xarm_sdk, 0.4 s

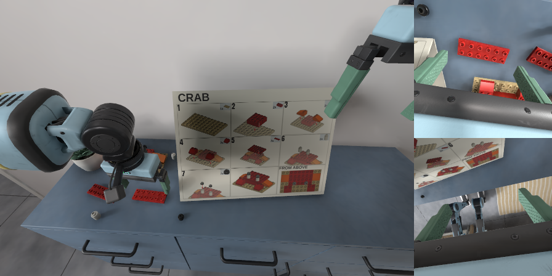R 458 -242 307, 0 0 -100, 0 -100 0, 110. L 453 181 54, 4 0 -100, 8 100 0, 110. Base. Camera 243 4 436, 73 4 -68, 5 -100 0
right.set_servo_cartesian([457.7, -241.7, 306.5, -180.0, 0.0, 0.0])
right.set_gripper_position(850)
left.set_servo_cartesian([452.7, 181.4, 54.4, 179.9, 2.5, 175.3])
left.set_gripper_position(848)
base.move(0.0, 0.0, 0.0)

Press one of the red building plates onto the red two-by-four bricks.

right.set_servo_cartesian([457.9, -241.9, 306.4, -180.0, 0.0, 0.0])
left.set_servo_cartesian([450.0, 181.1, 26.5, 180.1, 0.5, 175.3])
base.move(-0.1, 0.1, 0.0)
